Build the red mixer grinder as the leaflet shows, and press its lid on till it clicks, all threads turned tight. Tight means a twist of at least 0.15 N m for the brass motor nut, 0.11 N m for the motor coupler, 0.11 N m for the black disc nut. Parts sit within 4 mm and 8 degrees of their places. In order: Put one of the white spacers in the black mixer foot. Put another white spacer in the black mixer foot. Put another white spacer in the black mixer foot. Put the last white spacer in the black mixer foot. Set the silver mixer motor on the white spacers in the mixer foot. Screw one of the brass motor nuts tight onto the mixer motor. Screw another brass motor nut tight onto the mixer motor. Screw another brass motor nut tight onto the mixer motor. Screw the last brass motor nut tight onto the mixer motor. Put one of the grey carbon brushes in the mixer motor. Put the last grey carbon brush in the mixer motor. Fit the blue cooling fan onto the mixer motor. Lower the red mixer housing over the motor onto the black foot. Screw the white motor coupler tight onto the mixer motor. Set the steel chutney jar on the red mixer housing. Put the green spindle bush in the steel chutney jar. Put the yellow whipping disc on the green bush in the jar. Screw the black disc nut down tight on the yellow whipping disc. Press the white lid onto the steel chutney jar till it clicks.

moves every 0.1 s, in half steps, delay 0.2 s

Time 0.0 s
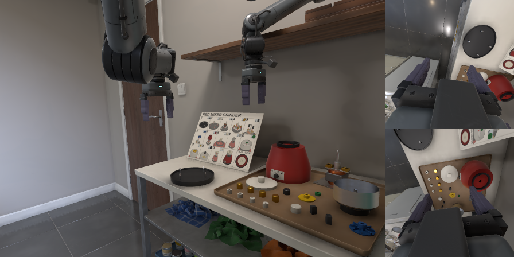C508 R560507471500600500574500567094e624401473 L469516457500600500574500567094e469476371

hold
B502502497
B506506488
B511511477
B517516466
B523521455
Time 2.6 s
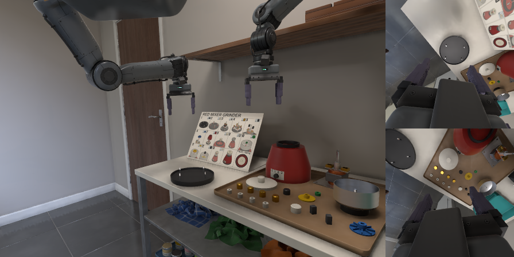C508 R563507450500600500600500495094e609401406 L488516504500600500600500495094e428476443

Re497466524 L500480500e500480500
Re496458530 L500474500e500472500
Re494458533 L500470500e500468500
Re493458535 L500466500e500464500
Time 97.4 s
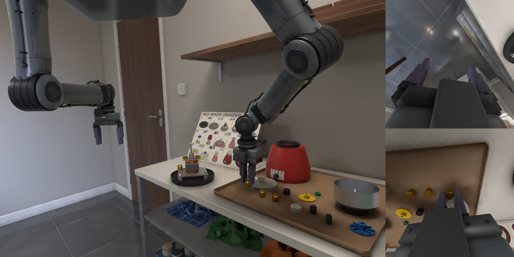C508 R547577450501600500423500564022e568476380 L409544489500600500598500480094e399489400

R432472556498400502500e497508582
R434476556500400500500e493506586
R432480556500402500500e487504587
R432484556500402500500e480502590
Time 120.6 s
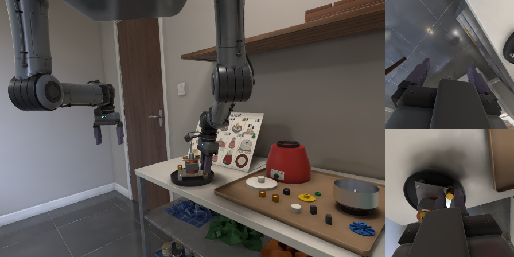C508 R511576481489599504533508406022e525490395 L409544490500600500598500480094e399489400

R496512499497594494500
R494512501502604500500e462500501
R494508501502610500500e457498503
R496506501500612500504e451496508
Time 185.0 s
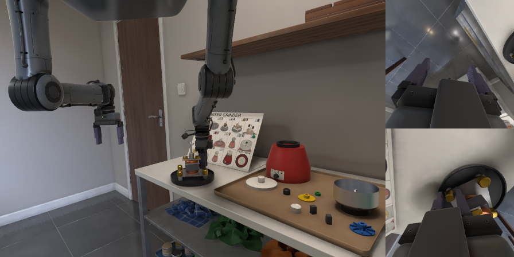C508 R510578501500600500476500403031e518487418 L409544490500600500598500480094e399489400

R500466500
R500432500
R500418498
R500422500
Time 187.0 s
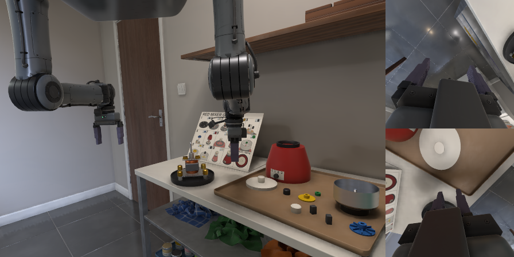C508 R541561462500600500488500401031e523487378 L409544490500600500598500480094e399489400

R567516418500492500500e484488470
R565516418500492498500
R567518416498494498500
R565520418498494500500
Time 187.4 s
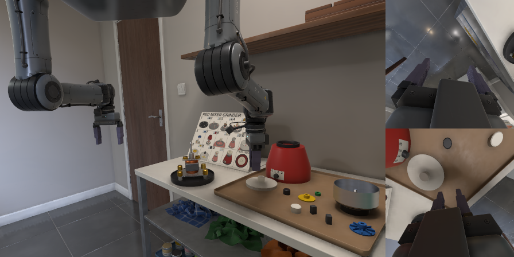C508 R556564444500600501494501400031e516484369 L409543490500600500598500480094e399489400

R567520420500492500500
R567520418500492500500
R567522416500494500500
R567524418500494500500e539494481
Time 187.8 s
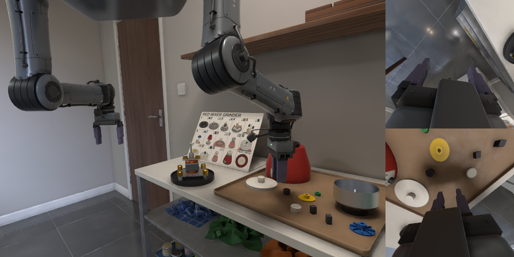C508 R570569425500600500500500400031e515483366 L409544490500600500598500480094e399489400

R557526431498494500500
R543528449498494500500
R524522471
R510510487
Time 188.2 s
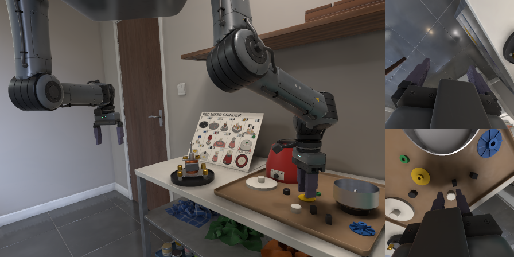C508 R584574409500600500505500400031e522481362 L409544489500600500598500480094e399489400

hold
hold
hold
R498504500500500500495
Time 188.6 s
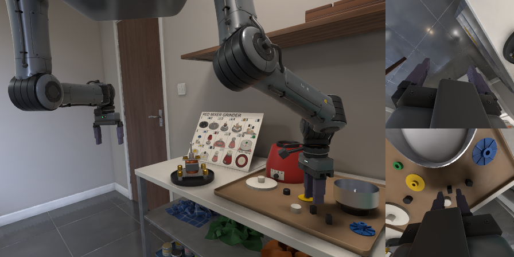C508 R586576406500600500506500400031e526481361 L409544489500600500598500480094e399489400

R498520500
R500536500500502500500
R500536500
R500526500
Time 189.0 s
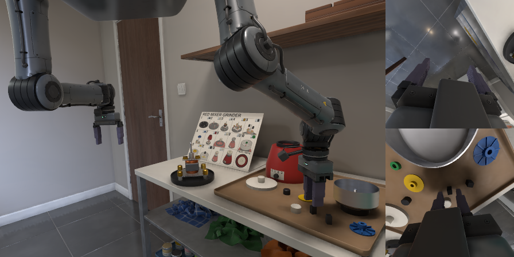C508 R586579406500600500505500400031e526481361 L409544489500600500598500480094e399489400

R500514500
hold
hold
R500498500500500500482
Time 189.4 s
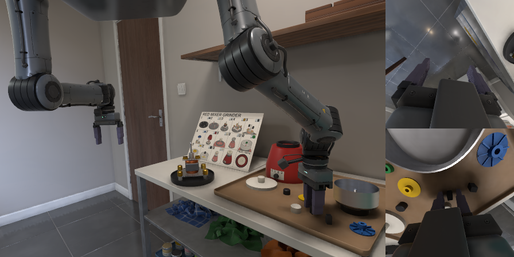C508 R586584406500600500505500400026e528481362 L409544489500600500598500480094e399489400

hold
hold
hold
R500500500500500500496
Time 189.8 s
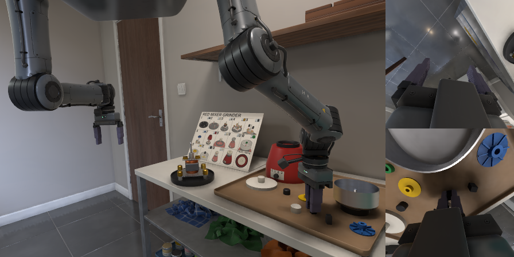C508 R586584406500600500505500400012e528481362 L409544489500600500598500480094e399489400

hold
hold
R500474500
R496446503
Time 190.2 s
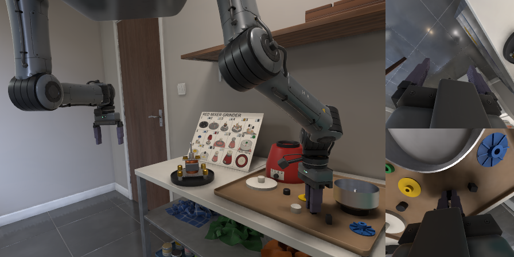C508 R586584406500600500505500400011e528481362 L409544489500600500598500480094e399489400

R475442519
R452448540
R436456558
R427462563
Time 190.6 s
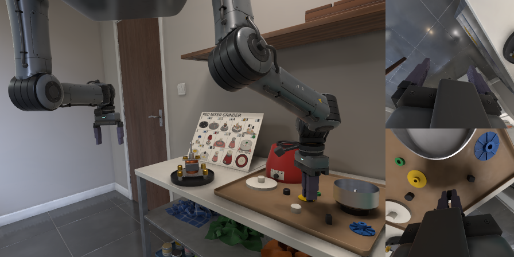C508 R582574409500600500505500400011e523481361 L409544489500600500598500480094e399489400

R425464565
R425466565
R425468567
R425468567
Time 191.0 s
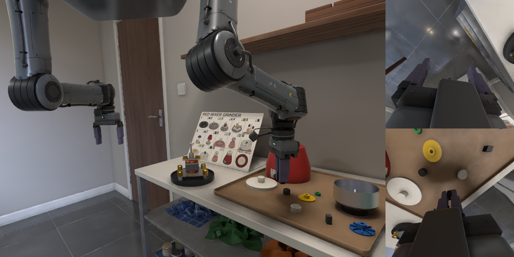C508 R564564425500600500505500400011e511481363 L409544489500600500598500480094e399489400

R425468565
R425468565
R425470565
R425472567
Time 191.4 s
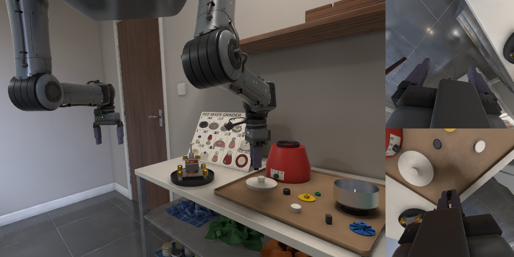C508 R550558437500600500505500400011e511480362 L409544489500600500598500480094e399489400

R425472569
R423472567
R423472567
R425472567
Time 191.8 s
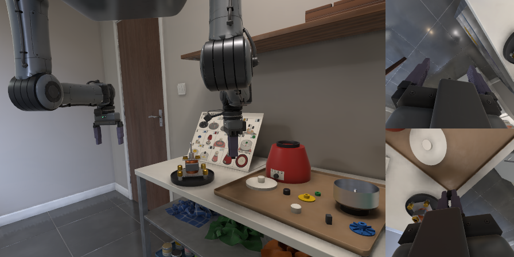C508 R531550454500600500505500400011e520483366 L409544489500600500598500480094e399489400

R425472567e506520563
R425472567e499520568
R423474567e495516572
R423474569e490512575
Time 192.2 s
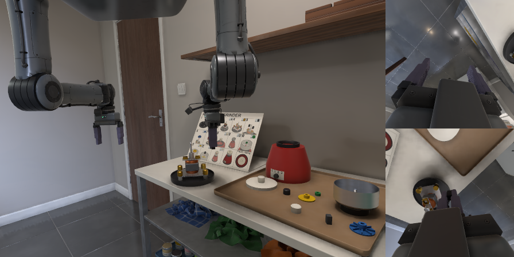C508 R516545467500600500505500400011e523487376 L409544489500600500598500480094e399489400

R423478569e488508579
R425484567e486504579
R432496558502498500500e487500571
R446512547
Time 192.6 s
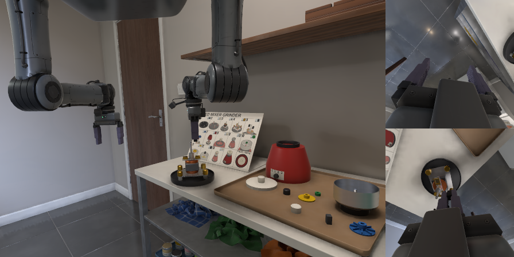C508 R499540482500600500505500400011e521489393 L409544490500600500598500480094e399489400

R468536526
R489554509
R500562498
R502556498
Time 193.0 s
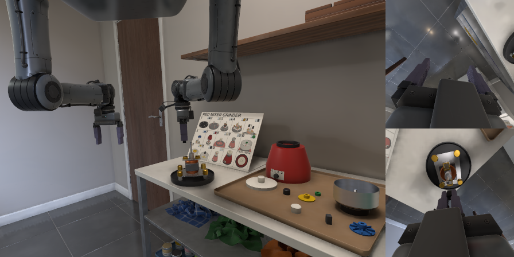C508 R489545490501600500506500400011e520489406 L409544490500600500598500480094e399489400

R502534500
hold
R500500500
hold
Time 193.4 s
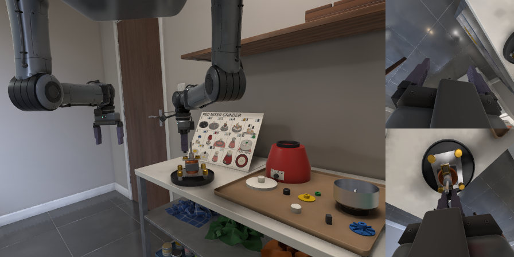C508 R490555490500600500506500400011e523489407 L409544489500600500598500480094e399489400

R500502500
R500510500
R500518500
R500520500
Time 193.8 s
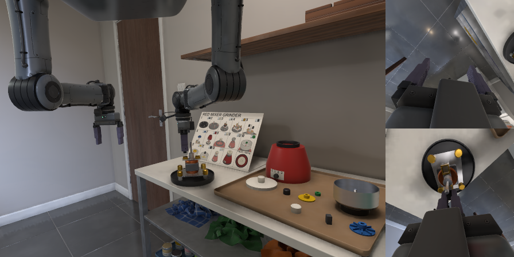C508 R490555490500600500506500400011e523489407 L409544489500600500598500480094e399489400

R500520502500502500500
R500516500
R500512500
hold
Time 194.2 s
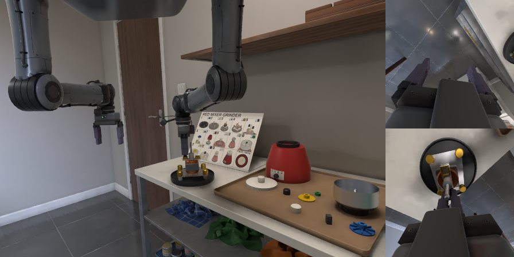C508 R490559490500600500505500400011e524489408 L409544489500600500598500480094e399489400

hold
hold
R500506498
R500512500
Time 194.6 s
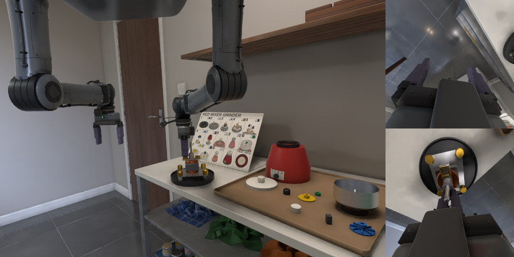C508 R490560490500600500505500400011e524489408 L409544489500600500598500480094e399489400

R500510500
hold
hold
R500506500500500500510
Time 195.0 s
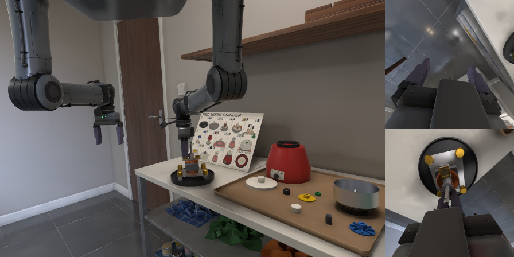C508 R490562490500600500505500400011e524489409 L409544489500600500598500480094e399489400

R500506500500500500509
hold
hold
hold
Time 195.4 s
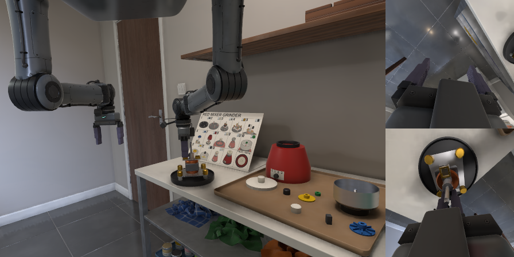C508 R490562490500600500505500400017e524489409 L409544489500600500598500480094e399489400

hold
R500498500
hold
hold
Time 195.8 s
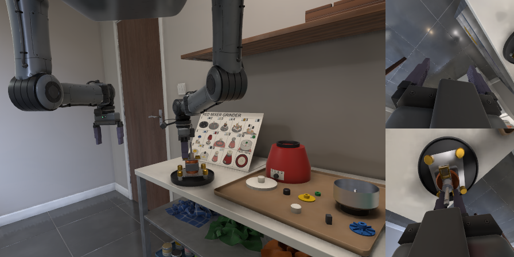C508 R490562490500600500505500400020e524489409 L409544489500600500598500480094e399489400

hold
hold
R500466500
R500432500
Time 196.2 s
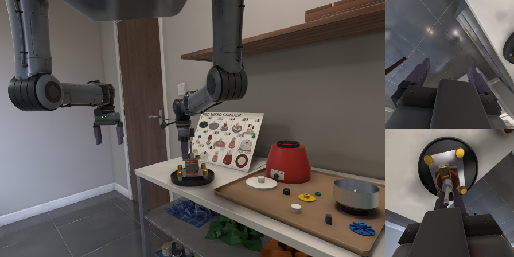C508 R490562490500600500505500400020e524489409 L409544489500600500598500480094e399489400

R500418500
R504420497500498500510
R525442475500490500500
R549472450498482500500
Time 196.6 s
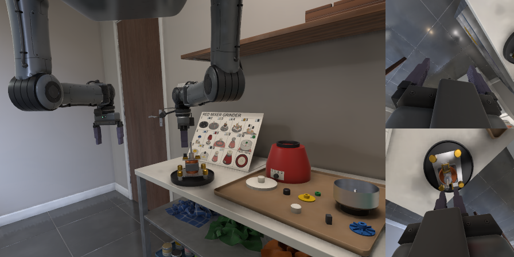C508 R490548490500600501505501400020e522489406 L409544489500600500598500480094e399489400

R567496432498476500500
R574506427500474500500
R576516425500472498500e502492420
R574520427498472498500e497488427
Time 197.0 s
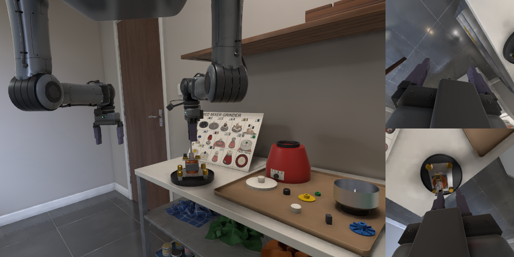C508 R501542479500600500519501402030e522489394 L409544490500600500598500480094e399489400

R574522429498474500500
R574524429500474500500
R574526429500474500500
R574524429500474500500
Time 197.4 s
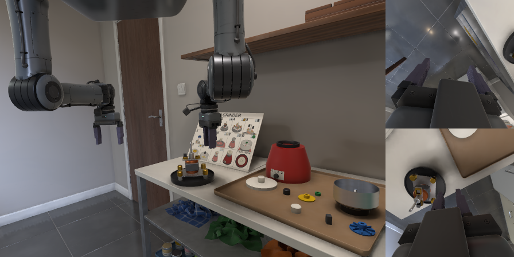C508 R520548461500600500541500409030e521486373 L409544489500600500598500480094e399489400

R572524429500474500500
R572526427500474498500
R574526429500474498500
R576524429498474500500
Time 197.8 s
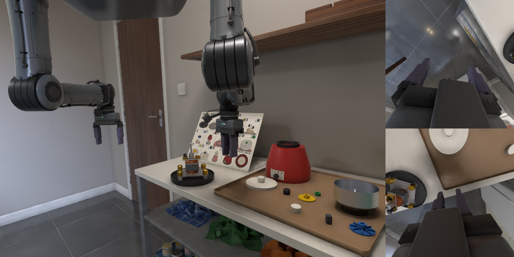C508 R534552447500600501557501418030e519482364 L409544489500600500598500480094e399489400

R572526429498474500500e515488474
R572526429500474500500e545482465
R576526427500474500500
R574526429500474500500
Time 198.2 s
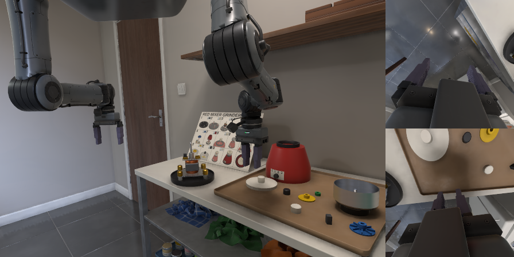C508 R550558431500600500572500431030e520479357 L409544490500600500598500480094e399490400

R571528431500474500500
R574528429500474500500
R571530431500474500500
R571530431500476500500
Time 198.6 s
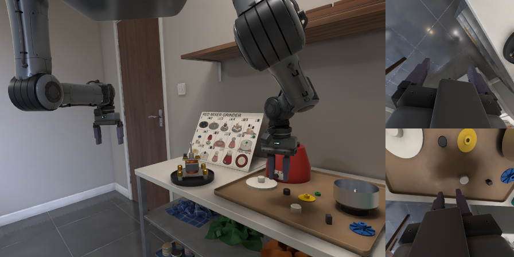C508 R566564415500600500585500447030e533473348 L409544489500600500598500480094e399489400

R574530429500476498500
R569532432500476498500
R553532446500480500500
R537530464500486500500
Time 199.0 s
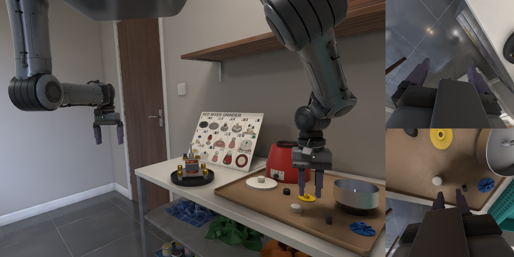C508 R584572398500600500594500466030e547464342 L409544489500600500598500480094e399489400

R518520482
R505508495500498500500
hold
hold
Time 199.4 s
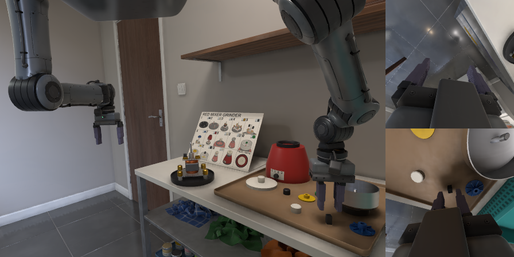C508 R589576392500600500596500472030e551463342 L409544489500600500598500480094e399489400

hold
hold
R500518500500498500496
R500538500500496500500
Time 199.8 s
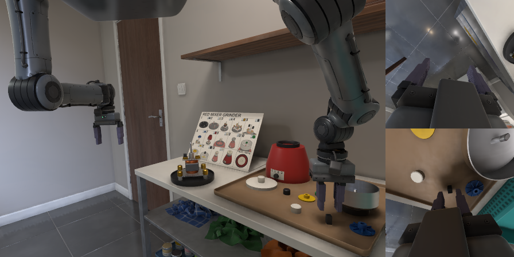C508 R589576393500600500596500473030e551463343 L409544489500600500598500480094e399489400

R500538500500496500500
R500526500
R500512500
R500504500
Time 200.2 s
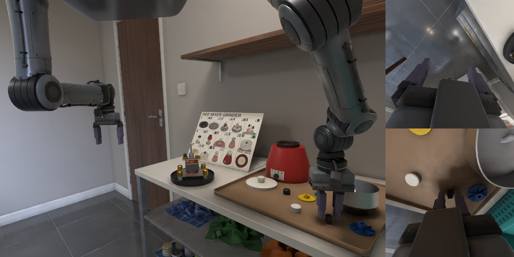C508 R589584393500600500597500475026e552466346 L409544489500600500598500480094e399489400

hold
R500500500500500500482
hold
hold
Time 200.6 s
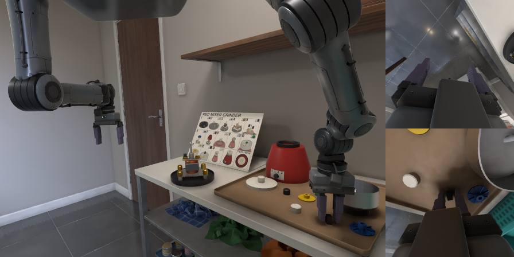C508 R589584393500600500597500475026e552466346 L409544489500600500598500480094e399489400

hold
hold
hold
hold
